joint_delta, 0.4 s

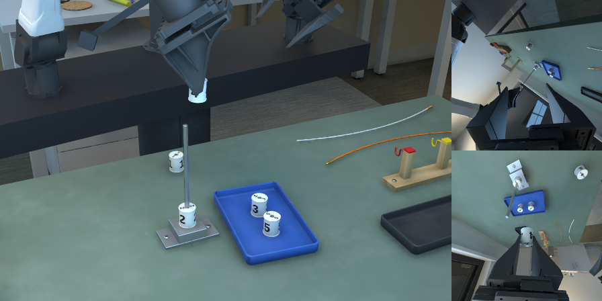R joints 10 17 81 57 68 -42, 467 -192 225, 32 44 -84, -83 55 -3, 24. L joints 22 -28 149 3 49 23, 266 83 197, 34 -84 -43, 51 54 -67, 75. Camera 1138 -552 555, -74 45 -50, 51 86 1

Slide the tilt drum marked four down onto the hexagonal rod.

R466499497464519583490
